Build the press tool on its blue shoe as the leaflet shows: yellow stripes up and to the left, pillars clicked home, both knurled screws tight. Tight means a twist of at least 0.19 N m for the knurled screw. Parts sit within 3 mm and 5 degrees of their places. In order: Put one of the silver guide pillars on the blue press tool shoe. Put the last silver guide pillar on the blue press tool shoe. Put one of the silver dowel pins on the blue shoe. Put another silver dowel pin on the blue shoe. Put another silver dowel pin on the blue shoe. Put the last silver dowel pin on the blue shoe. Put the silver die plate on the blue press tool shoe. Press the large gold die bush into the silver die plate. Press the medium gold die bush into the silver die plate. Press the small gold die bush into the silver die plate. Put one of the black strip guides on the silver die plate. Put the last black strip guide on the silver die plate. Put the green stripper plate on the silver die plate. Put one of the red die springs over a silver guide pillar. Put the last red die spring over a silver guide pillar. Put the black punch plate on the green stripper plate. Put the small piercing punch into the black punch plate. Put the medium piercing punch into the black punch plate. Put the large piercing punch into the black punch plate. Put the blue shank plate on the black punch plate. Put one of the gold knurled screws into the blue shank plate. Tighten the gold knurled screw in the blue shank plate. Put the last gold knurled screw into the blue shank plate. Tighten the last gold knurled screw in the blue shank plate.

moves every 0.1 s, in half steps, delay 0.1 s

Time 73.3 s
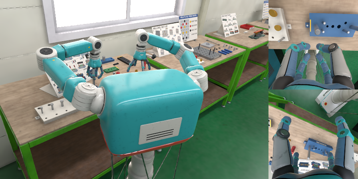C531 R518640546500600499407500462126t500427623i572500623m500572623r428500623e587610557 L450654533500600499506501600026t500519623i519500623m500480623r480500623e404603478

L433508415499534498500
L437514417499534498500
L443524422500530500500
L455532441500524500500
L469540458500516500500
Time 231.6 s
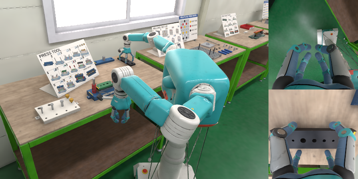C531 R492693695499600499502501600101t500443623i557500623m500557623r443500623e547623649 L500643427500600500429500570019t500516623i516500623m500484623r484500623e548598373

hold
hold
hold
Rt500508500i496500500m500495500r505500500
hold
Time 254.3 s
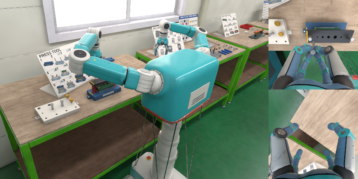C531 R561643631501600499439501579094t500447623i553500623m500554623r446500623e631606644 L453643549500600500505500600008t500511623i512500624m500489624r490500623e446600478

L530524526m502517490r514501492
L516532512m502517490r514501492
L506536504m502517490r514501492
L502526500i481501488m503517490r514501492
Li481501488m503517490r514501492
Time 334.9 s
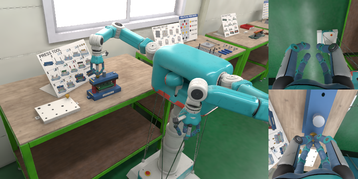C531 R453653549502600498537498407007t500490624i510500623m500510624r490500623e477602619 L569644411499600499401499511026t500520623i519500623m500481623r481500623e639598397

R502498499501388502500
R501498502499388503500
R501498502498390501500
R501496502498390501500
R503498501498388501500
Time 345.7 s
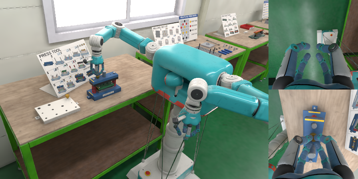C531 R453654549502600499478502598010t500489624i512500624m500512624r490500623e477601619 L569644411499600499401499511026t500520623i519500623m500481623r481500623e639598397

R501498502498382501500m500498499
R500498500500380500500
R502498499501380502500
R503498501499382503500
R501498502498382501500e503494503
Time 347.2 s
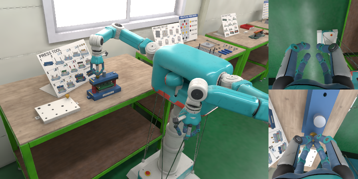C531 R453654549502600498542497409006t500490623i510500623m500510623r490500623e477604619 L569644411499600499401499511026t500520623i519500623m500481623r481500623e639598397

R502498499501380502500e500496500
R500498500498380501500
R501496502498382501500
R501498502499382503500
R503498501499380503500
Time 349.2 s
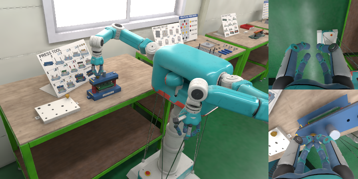C531 R453656549501600498575498434005t500491623i509500623m500509623r490500623e477604619 L569644411499600499401499511026t500520623i519500623m500481623r481500623e639598397

R500510500501622497500m500502501
R501510502501622497500
R501510502501622497500
R500510500501622497500
R500510500501622497500t500498501i502500501e500496500
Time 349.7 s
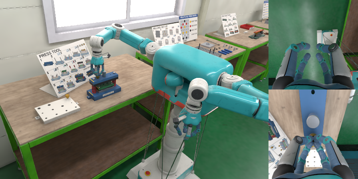C531 R453656549501600498484499401005t500491623i509500623m500509623r491500623e476604619 L569644411499600499401499511026t500520623i519500623m500481623r481500623e639598397

R501510502499622498500e503492501
R501510502499622498500r498500501e503496501
R500510500501622497500
R500508500501622497500
R501508502501622497500m500503501
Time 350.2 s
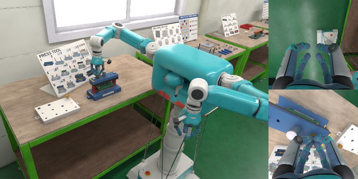C531 R453656549501600498404501472005t500491623i509500623m500509623r491500623e477603619 L569644411499600499401499511026t500520623i519500623m500481623r481500623e639598397

R501508502501622497500
R501508502502622499500
R501508502502622499500t500497501
R501508502501622497500i503500501
R501508502501622497500
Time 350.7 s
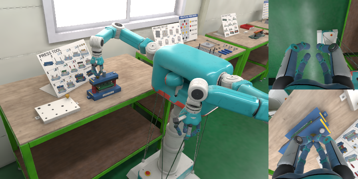C531 R453656549501600498442502581006t500490623i509500623m500510623r491500623e477602619 L569644411499600499401499511026t500520623i519500623m500481623r481500623e639598397

R501508502502614499500r497500501e500496500
R501508502500572500500m500503501e502492499
R501508502500528500500
hold
hold
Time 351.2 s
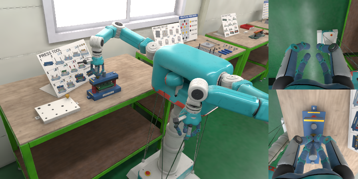C531 R453656549501600498503502600006t500490623i510500623m500510623r490500623e477601619 L569644411499600499401499511026t500520623i519500623m500481623r481500623e639598397

R501496502m500503502
R501488502501494497500
R500486500500452500500t500499501m500501501r499500501
R502490499498406501500t500501500i499500500m500498500r501500500
R503496501498386501500t500502499m500498499r502500499
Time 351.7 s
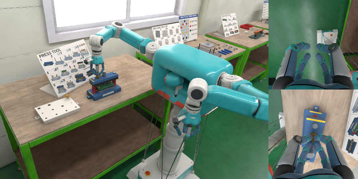C531 R453654549502600499478502598011t500488624i512500624m500512624r488500624e477601619 L569644411499600499401499511026t500520623i519500623m500481623r481500623e639598397

R501498502498382501500i498500499m500498499
R500498500498382501500
R500498500501380502500
R501498502499380503500
R501498502498380501500
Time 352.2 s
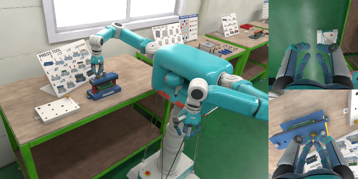C531 R453654549501600499403502524007t500490623i510500623m500510623r490500623e477602619 L569644411499600499401499511026t500520623i519500623m500481623r481500623e639598397

R501498502500380500500
R503498501500380500500
R502498499498380501500e499498498
R500498500498382501500
R501496502499382503500
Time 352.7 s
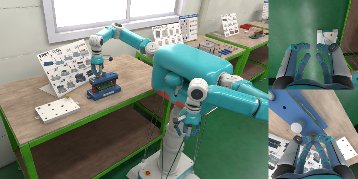C531 R453654549502600498437500423007t500490623i510500623m500510623r490500623e476603619 L569644411499600499401499511026t500520623i519500623m500481623r481500623e639598397

R501498502499380503500
R501498502498380501500
R503498501500380500500
R502496499501380502500
R502498499499380503500e499500498
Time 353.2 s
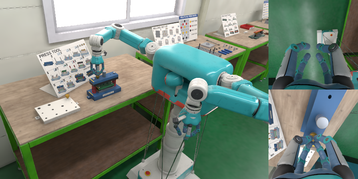C531 R453654549502600498542498409007t500490623i510500623m500510623r490500623e476604619 L569644411499600499401499511026t500520623i519500623m500481623r481500623e639598397

R501498502498380501500
R501496502500380500500
R501498502500380500500
R502498499498380501500
R502498499498382501500
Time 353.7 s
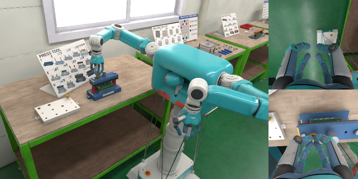C531 R453654549502600498599498510007t500490623i510500623m500510623r490500623e476605619 L569644411499600499401499511026t500520623i519500623m500481623r481500623e639598397

R503498501498382501500e499500498
R501498502498382501500
R501498502499388503500
R501510502499430503500
R503518501500484500500
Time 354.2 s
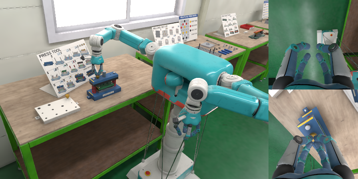C531 R453655549501600498549501587007t500490623i510500623m500510623r490500623e476606619 L569644411499600499401499511026t500520623i519500623m500481623r481500623e639598397

R500514500500546500500
R500510500501594497500
R500510500501616497500e500498500
R500510500501620497500e503492501
R500510500501620497500i500500501
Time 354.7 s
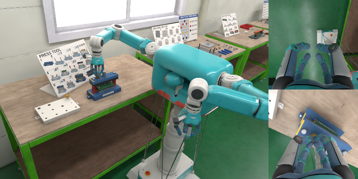C531 R453656549501600498596499528006t500490623i510500623m500510623r490500623e476605619 L569644411499600499401499511026t500520623i519500623m500481623r481500623e639598397

R500510500501622497500r500500501
R500510500501622497500
R500510500502622499500t500499501
R501510502501622497500
R501510502499622498500
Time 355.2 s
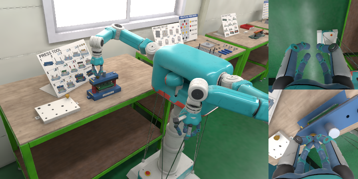C531 R453656549501600499575498434005t500490623i510500623m500510623r491500623e476604619 L569644411499600499401499511026t500520623i519500623m500481623r481500623e639598397

R501510502501622497500i501500501m500501501r499500501
R501510502501622497500r498500501
R500510500501622497500
R503510501501622497500e499496498
R503510501501624497500t500498501i502500501m500502501e499496498
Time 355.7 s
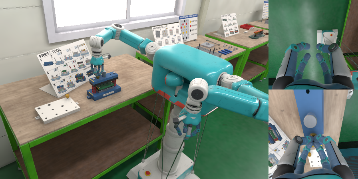C531 R453656549501600498462499408005t500491623i509500623m500509623r491500623e476604619 L569644411499600499401499511026t500520623i519500623m500481623r481500623e639598397

R503510503501622497500r497500501e499498498
R501510504501622497500i503500501e499500498
R501510504501622497500e500500500
R501510504501622497500e500502500
R501510504501622497500m500503501e500500500
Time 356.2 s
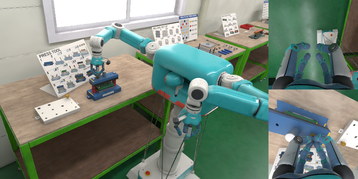C531 R453656549501600498400501493004t500491623i509500623m500509623r491500623e476603619 L569644411499600499401499511026t500520623i519500623m500481623r481500623e639598397

R501510504501622497500t500497501i503500501e499500498
R501510504501622497500t500497502r497500502e499500498
R501508502501622497500e499500498
R501508502501622497500t500497502i503500502m500503502e500500500
R501510502502622499500r496500502e500500500
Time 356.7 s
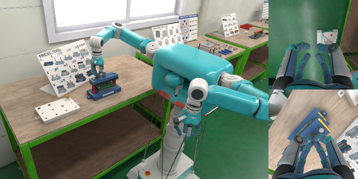C531 R453656549502600498441502581005t500491623i510500623m500510623r491500623e477602619 L569644411499600499401499511026t500520623i519500623m500481623r481500623e639598397

R501510502502616499500e500500500
R499510504501572497500t500496501
R501510504499528498500t500500499
Rt500501499
Rt500502499
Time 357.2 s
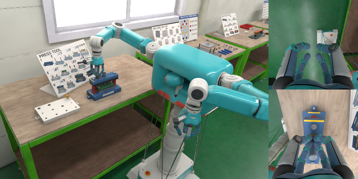C531 R453656549501600498503502600007t500489624i510500623m500509623r491500623e477602619 L569644411499600499401499511026t500520623i519500623m500481623r481500623e639598397

R501508502t500497499i507500501m500508501r491500501
R501500502t500488500i518500501m500519501r481500501
R501494504502494499500t500488500i521500501m500522501r478500500
R501492502500458500500m500520500r482500500
R502492499498420501500i504500500m500504500r497500500
R503496501498402501500i497500500m500497500r504500500
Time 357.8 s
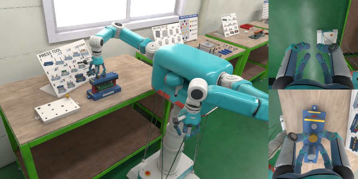C531 R453655549502600498481502598038t500477623i528500624m500529623r471500623e477602619 L569644411499600499401499511026t500520623i519500623m500481623r481500623e639598397

R501498502500396500500i495500499m500494500
R501498502501396502500r504500500
R499502504499396503500m500497500
R501500504498396501500i499500500
R501496502498396501500m500499500
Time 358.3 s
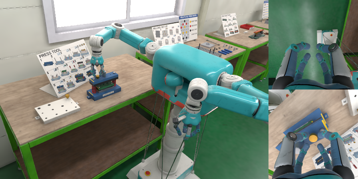C531 R453655549502600498408502540033t500477623i524500623m500524623r477500623e477603619 L569644411499600499401499511026t500520623i519500623m500481623r481500623e639598397

R500496500498394501500
R500500500501402502500e499496498
R503506501501440502500
R503512501500478500500
R501516502
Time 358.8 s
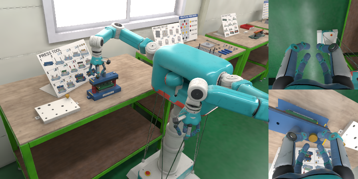C531 R453656549501600498406501467033t500477623i523500623m500523623r477500623e477602619 L569644411499600499401499511026t500520623i519500623m500481623r481500623e639598397

R500514500
hold
hold
hold
R501498502t500505500i495500500m500495500r505500500
hold
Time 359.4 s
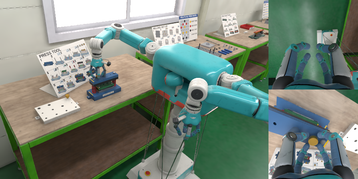C531 R453659549502600499406501465033t500477623i523500623m500523623r477500623e476603619 L569644411499600499401499511026t500520623i519500623m500481623r481500623e639598397

Rt500505500i495500500m500494500r505500500
Rt500505500i495500500m500494500r506500500
Rt500505500i495500500m500494500r506500500
Rt500501500i495500500m500499500r506500500
Rt500507496i490500495m500490495r510500495
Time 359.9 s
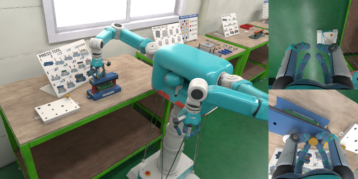C531 R453659549502600499406501466021t500483624i518500624m500517624r483500624e476603619 L569644411499600499401499511026t500520623i519500623m500481623r481500623e639598397

Rt500518489i475500484m500474483r525500483
Rt500527481i464500471m500463470r536500470
Rt500528480i463500468m500462468r537500468
R500496500500512500500t500527481i463500469
R500496500500532500500m500463469r536500469
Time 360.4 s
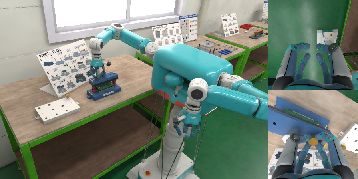C531 R453659549502600499406501466017t500485622i516500622m500515623r485500623e476604619 L569644411499600499401499511026t500520623i519500623m500481623r481500623e639598397

R500496500500546500500i464500470
R500496500500550500500
R500496500500552500500
R500496500500552500500
R500496500500550500500
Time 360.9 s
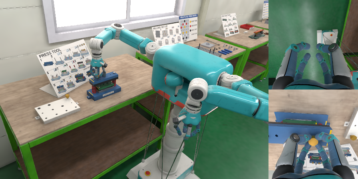C531 R453659549502600499400502509017t500485622i516500622m500515623r485500623e476603619 L569644411499600499401499511026t500520623i519500623m500481623r481500623e639598397

R500496500500552500500
R500496500500542500500
hold
R500496500500506500500
hold
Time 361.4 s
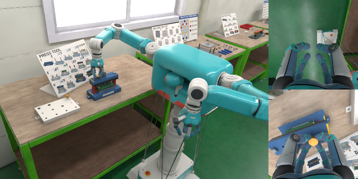C531 R453659549502600498408502540017t500485622i516500622m500515623r485500623e476603619 L569644411499600499401499511026t500520623i519500623m500481623r481500623e639598397

hold
Rt500515492i479500487m500478487r521500487
Rt500501500i499500500m500499500r501500500
Rt500498500i501500500m500501500r499500500
Rt500497500i502500500m500502500r498500500
Rt500497499i503500499m500503499r497500499
Rt500493499i508500499m500509499r492500499
Rt500492500i508500500m500509500r490500499
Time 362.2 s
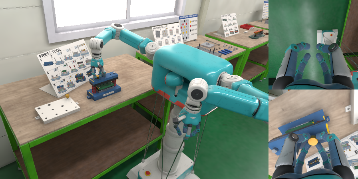C531 R453659549502600498409502540024t500481623i518500623m500518623r481500623e476603619 L569644411499600499401499511026t500520623i519500623m500481623r481500623e639598397

Rr493500500
Rt500497501
hold
R503488501
R503472501
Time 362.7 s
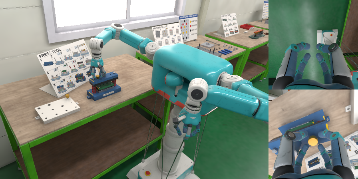C531 R453658549502600498409503540040t500473623i526500623m500526623r473500623e476603619 L569644411499600499401499511026t500520623i519500623m500481623r481500623e639598397

R498454501
R495442497500498500500
R477460487500486500500
R446504470501472502500
R423536458501462502500
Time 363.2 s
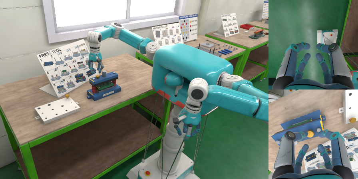C531 R447650545502600498405502531040t500473623i526500623m500526623r473500623e473604614 L569644411499600499401499511026t500520623i519500623m500481623r481500623e639598397

R417546454500458500500
R420546455500460500500e466536429
R420546455499460503500e472530427
R417546454499458504500
R417546454501458502500
